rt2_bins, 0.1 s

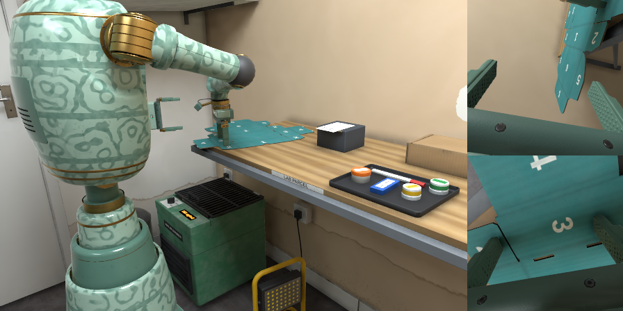R 481 -16 33, 1 -1 -100, 48 88 0, 110. L 433 212 114, 82 -57 0, -1 -1 -100, 110. Base. Camera -338 -1040 396, 61 72 -31, 75 -66 -5

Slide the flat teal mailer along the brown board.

0 125 117 128 128 128 142 0 128 128 128 128 128 128 0 128 128 128
